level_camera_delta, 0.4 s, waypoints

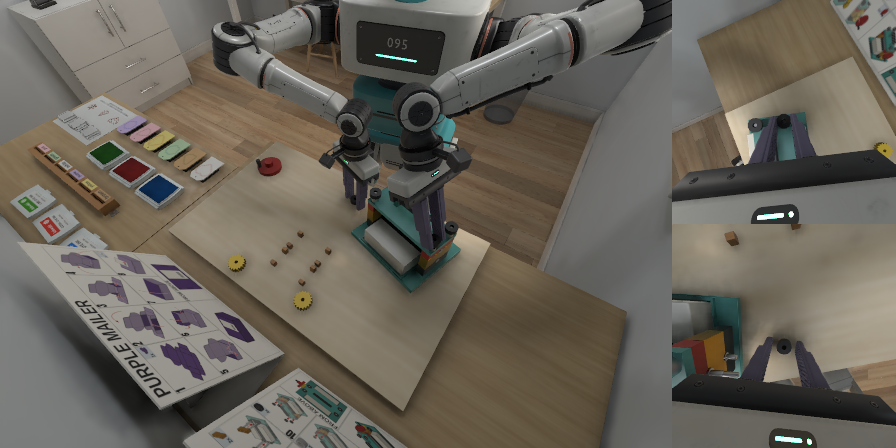R 19 647 554, 0 100 0, -55 0 84, 43. L 164 515 334, 23 93 -30, -79 0 -61, 24. Base. Camera 681, -4 81 59, 100 5 0

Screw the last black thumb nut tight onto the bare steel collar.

R501500499500500500460 L500501500500500500476 B500500500
